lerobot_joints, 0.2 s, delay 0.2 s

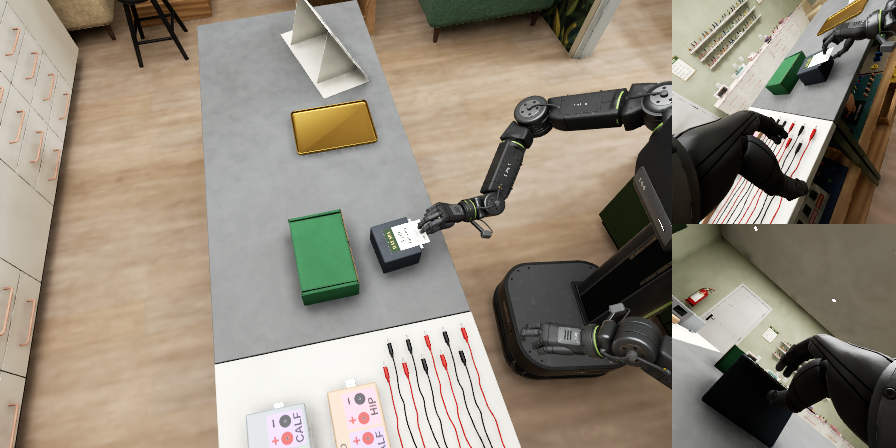R joints 55 32 -90 89 -53 -51 118, 639 -52 78, 82 23 -53, 51 15 85, 26, tips 13 20 105, 20 58 105, 5 59 105, -8 34 55, -18 33 50. L joints 39 89 -41 132 68 -51 29, 441 292 171, 8 -3 -100, -94 34 -9, 60, tips 12 -3 104, 20 -76 105, 5 -75 105, -8 -34 56, -18 -33 50. Torso joints 692. Base. Camera 858 541 1156, 2 -50 -86, -100 3 -4
{"right_j1.pos": 55.1, "right_j2.pos": 31.9, "right_j3.pos": -89.8, "right_j4.pos": 88.8, "right_j5.pos": -53.0, "right_j6.pos": -50.9, "right_j7.pos": 117.9, "right_grip.pos": 32, "right_thumb_x.pos": 12.5, "right_thumb_y.pos": 19.9, "right_thumb_z.pos": 104.7, "right_index_x.pos": 20.0, "right_index_y.pos": 58.3, "right_index_z.pos": 105.1, "right_middle_x.pos": 5.2, "right_middle_y.pos": 58.8, "right_middle_z.pos": 104.9, "right_ring_x.pos": -8.2, "right_ring_y.pos": 33.6, "right_ring_z.pos": 55.1, "right_little_x.pos": -18.1, "right_little_y.pos": 32.8, "right_little_z.pos": 50.1, "left_j1.pos": 39.3, "left_j2.pos": 88.8, "left_j3.pos": -41.5, "left_j4.pos": 131.7, "left_j5.pos": 68.4, "left_j6.pos": -50.7, "left_j7.pos": 29.4, "left_grip.pos": 74, "left_thumb_x.pos": 12.5, "left_thumb_y.pos": -3.3, "left_thumb_z.pos": 104.4, "left_index_x.pos": 19.7, "left_index_y.pos": -75.6, "left_index_z.pos": 105.5, "left_middle_x.pos": 5.3, "left_middle_y.pos": -75.4, "left_middle_z.pos": 105.0, "left_ring_x.pos": -8.3, "left_ring_y.pos": -34.2, "left_ring_z.pos": 55.6, "left_little_x.pos": -17.7, "left_little_y.pos": -32.6, "left_little_z.pos": 49.6, "t1.pos": 691.7, "forward.pos": 0.0, "left.pos": 0.0, "turn_left.pos": 0.0}

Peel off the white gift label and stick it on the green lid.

{"right_j1.pos": 55.2, "right_j2.pos": 31.8, "right_j3.pos": -89.7, "right_j4.pos": 88.7, "right_j5.pos": -52.9, "right_j6.pos": -50.8, "right_j7.pos": 117.9, "right_grip.pos": 19, "right_thumb_x.pos": 12.5, "right_thumb_y.pos": 25.9, "right_thumb_z.pos": 104.7, "right_index_x.pos": 20.0, "right_index_y.pos": 54.3, "right_index_z.pos": 105.1, "right_middle_x.pos": 5.2, "right_middle_y.pos": 54.8, "right_middle_z.pos": 104.9, "right_ring_x.pos": -8.2, "right_ring_y.pos": 33.6, "right_ring_z.pos": 54.8, "right_little_x.pos": -17.5, "right_little_y.pos": 32.9, "right_little_z.pos": 49.5, "left_j1.pos": 39.3, "left_j2.pos": 88.8, "left_j3.pos": -41.5, "left_j4.pos": 131.7, "left_j5.pos": 68.5, "left_j6.pos": -50.7, "left_j7.pos": 29.4, "left_grip.pos": 75, "left_thumb_x.pos": 12.5, "left_thumb_y.pos": -3.2, "left_thumb_z.pos": 104.4, "left_index_x.pos": 19.7, "left_index_y.pos": -75.5, "left_index_z.pos": 105.5, "left_middle_x.pos": 5.2, "left_middle_y.pos": -75.4, "left_middle_z.pos": 104.8, "left_ring_x.pos": -8.3, "left_ring_y.pos": -34.3, "left_ring_z.pos": 55.8, "left_little_x.pos": -17.6, "left_little_y.pos": -32.6, "left_little_z.pos": 49.5, "t1.pos": 691.7, "forward.pos": 0.0, "left.pos": 0.0, "turn_left.pos": 0.0}
